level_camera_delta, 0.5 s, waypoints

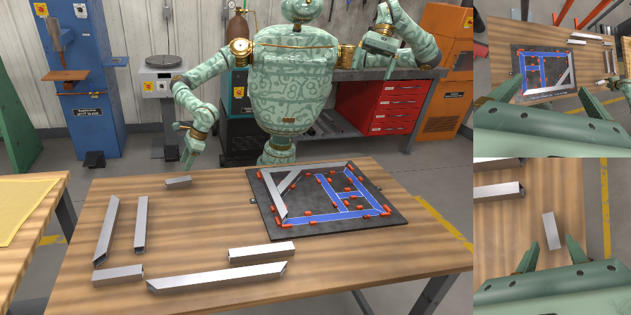R -178 639 946, -40 91 -14, -34 0 94, 52. L 468 283 1013, -27 82 -50, -96 -24 13, 110. Base. Camera 739, 2 54 84, 100 -3 0

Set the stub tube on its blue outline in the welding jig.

R475567488499499500500 B500500500
